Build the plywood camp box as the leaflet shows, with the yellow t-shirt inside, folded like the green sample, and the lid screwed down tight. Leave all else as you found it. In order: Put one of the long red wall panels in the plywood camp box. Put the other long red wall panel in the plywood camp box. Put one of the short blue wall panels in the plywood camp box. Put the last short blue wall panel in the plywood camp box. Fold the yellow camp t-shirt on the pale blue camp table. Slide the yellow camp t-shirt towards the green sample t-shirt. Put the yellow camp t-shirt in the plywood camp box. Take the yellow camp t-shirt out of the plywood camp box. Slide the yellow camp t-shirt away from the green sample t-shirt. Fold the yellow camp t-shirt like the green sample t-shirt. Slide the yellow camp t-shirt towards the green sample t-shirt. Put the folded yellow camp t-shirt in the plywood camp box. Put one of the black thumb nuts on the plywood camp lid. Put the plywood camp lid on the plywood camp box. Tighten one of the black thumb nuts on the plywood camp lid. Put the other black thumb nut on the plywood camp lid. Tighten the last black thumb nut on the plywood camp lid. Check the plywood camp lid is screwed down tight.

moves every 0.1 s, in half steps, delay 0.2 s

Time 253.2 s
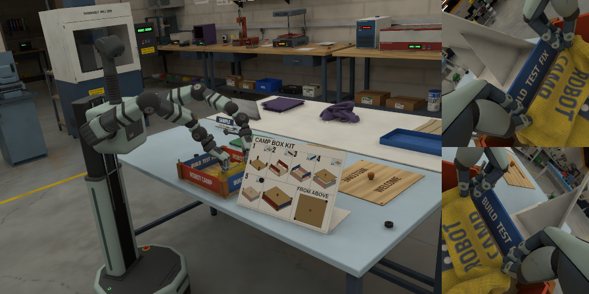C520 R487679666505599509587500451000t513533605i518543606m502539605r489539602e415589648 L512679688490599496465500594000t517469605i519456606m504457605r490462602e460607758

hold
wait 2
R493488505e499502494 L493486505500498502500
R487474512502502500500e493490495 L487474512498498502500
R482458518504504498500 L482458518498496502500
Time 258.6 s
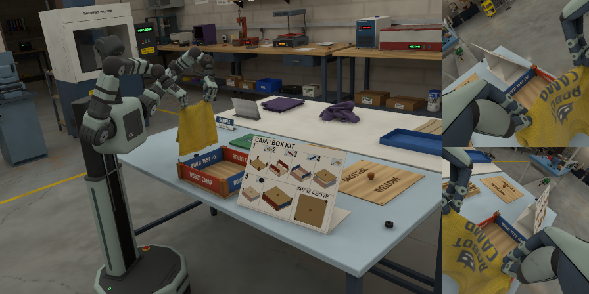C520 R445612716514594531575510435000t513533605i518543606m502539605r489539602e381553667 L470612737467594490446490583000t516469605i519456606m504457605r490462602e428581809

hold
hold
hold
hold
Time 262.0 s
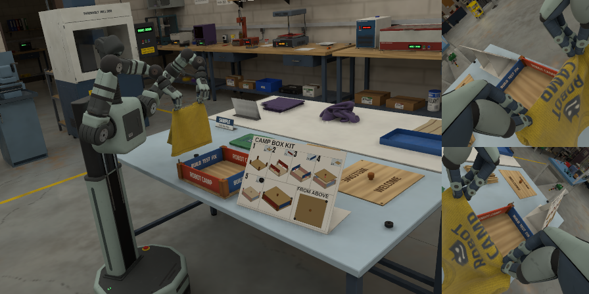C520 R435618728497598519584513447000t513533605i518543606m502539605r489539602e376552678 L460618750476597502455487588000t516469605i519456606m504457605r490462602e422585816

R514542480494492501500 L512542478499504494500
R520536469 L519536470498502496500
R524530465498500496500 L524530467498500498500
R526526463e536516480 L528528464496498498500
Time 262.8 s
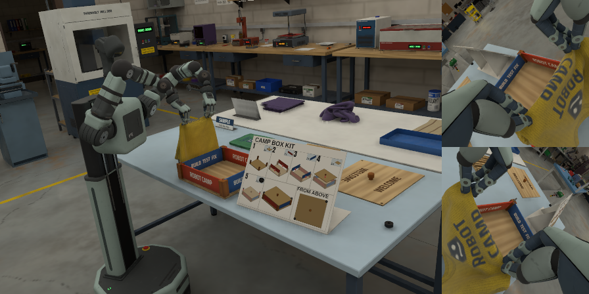C520 R444635718495599511587510452000t513533605i518543606m502539605r489539602e388558676 L469635740481598502457490590000t516469605i519456606m504457605r490462602e428589815

R529512460500500496500 L529514460498498498500
R529512460 L529512460496500497500
R529514460498500498500 L529512460
R529514460498500496500 L532514462498500498500
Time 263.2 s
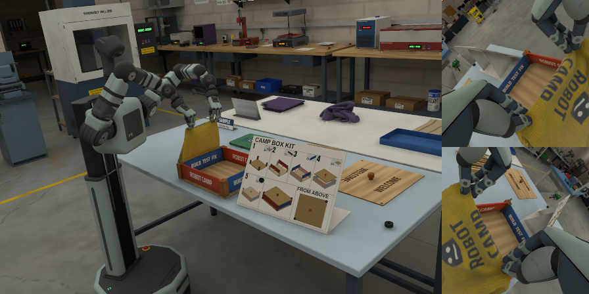C520 R451638709498600510587507452000t513533605i518543606m502539605r489539602e391559671 L476639731482598500456492590000t516469605i519456606m504457605r490462602e433587808

R530516462 L530518462496498498500e531506470
R528522462500500496500 L528522462496498497500e529512472
R526526465497502494500 L526526465496500497500
R526528465 L526528467
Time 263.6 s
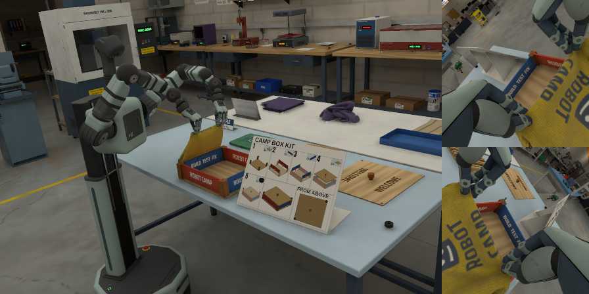C520 R458642701499600509587505451000t513533605i518543606m502539605r489539602e395561667 L483642723483599497456495590000t516469605i519456606m504457605r490462602e439586802

R526528467498500496500 L526528469496498497500
R522526469498500496500 L522526469
R517520474500500496500 L517520474498500498500
R510512483500500496500 L510512485498500498500
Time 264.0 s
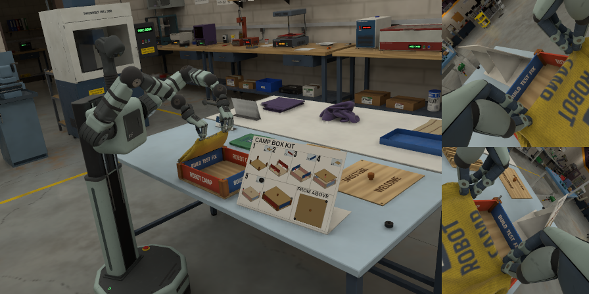C520 R464649694502600507587501451000t513533605i518543606m502539605r489539602e399565664 L490649716485599494455498589000t516469605i519456606m504457605r490462602e444588796

L501504492
hold
R496498500 L496498500
hold
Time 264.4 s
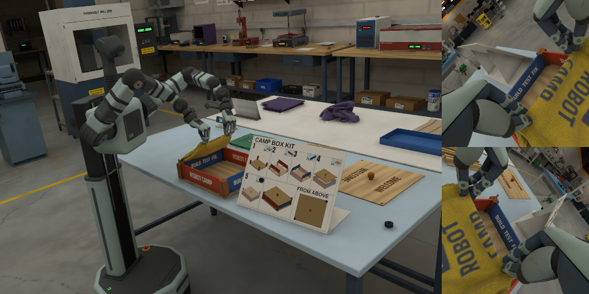C520 R467651691504600506587499451000t513533605i518543606m502539605r489539602e401566663 L492651713486599493455500589000t516469605i519456606m504457605r490462602e447589792

hold
hold
hold
hold
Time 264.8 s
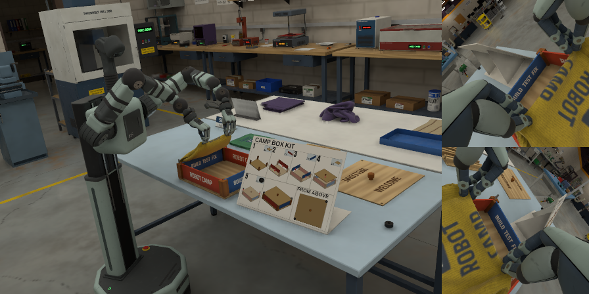C520 R467651691504600506587499451000t513533605i518543606m502539605r489539602e401566663 L492652713486599493455500589000t516469605i519456606m504457605r490462602e447589792

hold
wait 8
R500506496 L500504496
R503514492 L503512492
R507524487 L509522487
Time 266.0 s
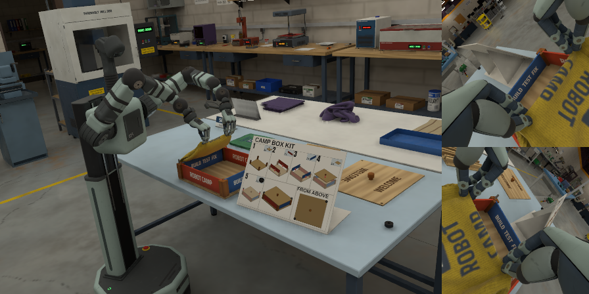C520 R467651691504600506587499451000t513533605i518543606m502539605r489539602e401566663 L492652713486599493455500589000t516469605i519456606m504457605r490462602e447589792

R510530483 L512530484
R512532482500500502500 L512532482
R512530482 L510530483
R510532483 L510532483
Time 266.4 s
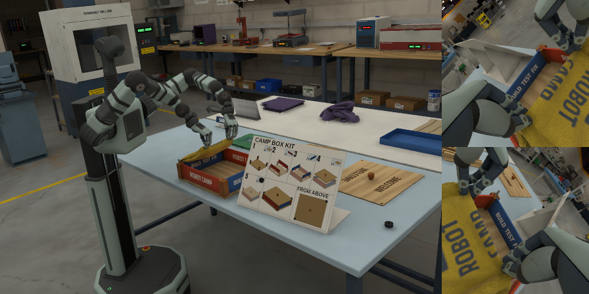C520 R469657688504600506587500451000t513533605i518543606m502539605r489539602e403569662 L494657710486599493455500589000t516469605i519456606m504457605r490462602e449591789

R508532485 L510532485
R508534485 L509532487
R506534485 L507532487498500498500
R505534489 L507534487
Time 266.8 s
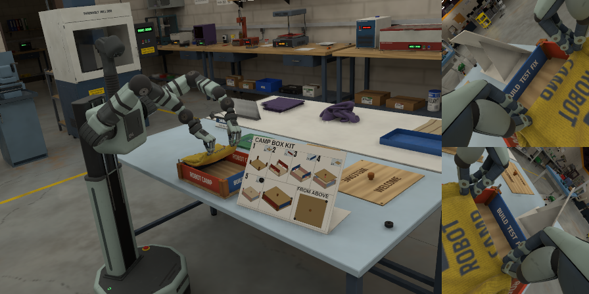C520 R472665685503600506587500451000t513533605i518543606m502539605r489539602e407573661 L497665707486599493455500589000t516469605i519456606m504457605r490462602e452594785

R505536491 L507534489
R505536489e521530491 L505536489
R505536489 L505536491
R507534487 L507536487
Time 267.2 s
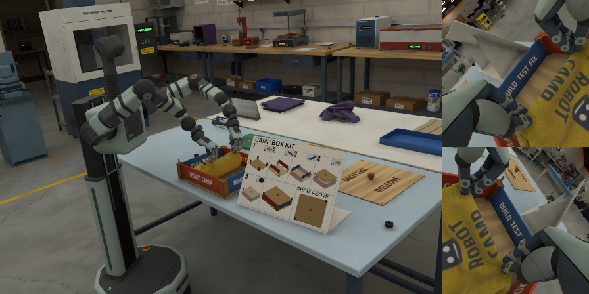C520 R474673682503600506587500451000t513533605i518543606m502539605r489539602e411578661 L499672704486599492455501589000t516469605i519456606m504457605r490462602e455598782

R509534487500498500500 L508534485e513530476
R510532483 L510530485e513532474
R512530480 L512528482
R515526478 L515526478
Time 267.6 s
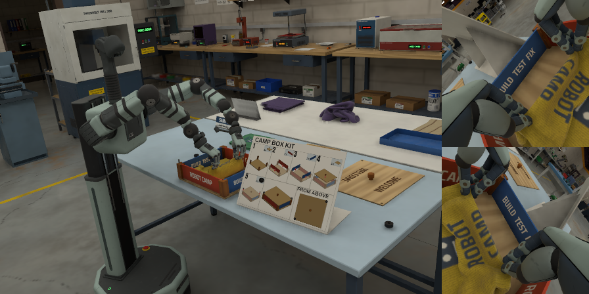C520 R476681680503600506587500451000t513533605i518543606m502539605r489539602e414584659 L502680702486599492455501589000t516469605i519456606m504457605r490462602e457603778

R517522476 L517522476
R519518474 L519518474
R521514471 L519514472
R523512471 L521512471
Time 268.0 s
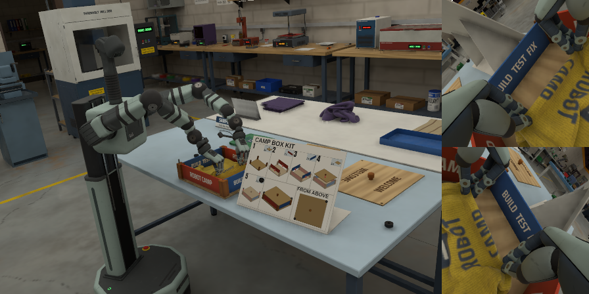C520 R480686675503600506587500451000t513533605i518543606m502539605r489539602e416589657 L506686697486599492455501589000t516469605i519456606m504457605r490462602e459608772

R521510471 L521510471
R515508476 L515506476
R510504483 L510502483
R505500491 L505500491
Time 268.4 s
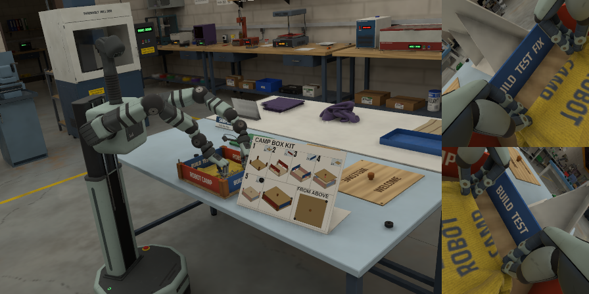C520 R485689669503600506587500452000t513533605i518543606m502539605r489539602e418593655 L511689691486599492455501589000t516469605i519456606m504457605r490462602e461612763

hold
hold
L496498500
hold
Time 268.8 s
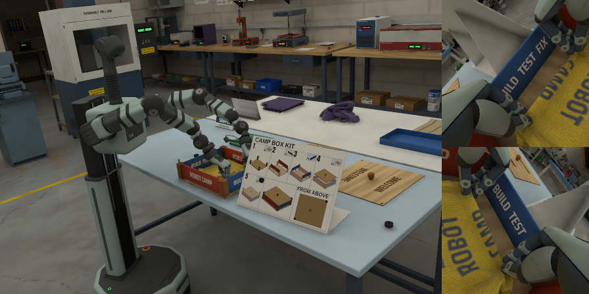C520 R486690667503600506587500452000t513533605i518543606m502539605r489539602e418594654 L512689689486599492455501589000t516469605i519456606m504457605r490462602e461613759

R498500498
R498502498500502498500 L498502498
R500506496500502496500 L500506498498498498500
R501512494497500494500 L502512496496498497500
R503514494495500493500 L503516494494498497500
